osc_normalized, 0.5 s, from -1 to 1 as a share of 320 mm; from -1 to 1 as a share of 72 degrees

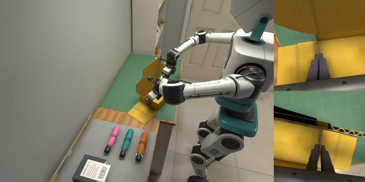R 473 -66 55, 11 -1 -99, -14 -99 0, 9. L 520 156 19, 40 -7 -92, -18 -98 0, 3. Base. Camera 215 923 851, 34 -67 -66, -89 -46 1

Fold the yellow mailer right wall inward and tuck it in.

[-0.110, -0.213, 0.137, -0.004, -0.018, -0.012, 0.85, 0.000, 0.000, 0.000, 0.000, 0.000, 0.000, 0.94, 0.000, 0.000, 0.000]
